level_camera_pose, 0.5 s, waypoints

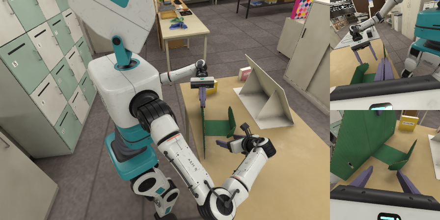R 244 730 578, -25 65 71, 95 3 31, 90. L 141 607 723, -10 42 -90, -99 2 12, 1. Base. Camera 776, -7 65 76, 99 11 0
R561682395475565571595503531090 L535652431490542410401502512001 B500500500

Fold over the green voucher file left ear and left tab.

R570682400468562572594512531089 L535652431490542410401501512000
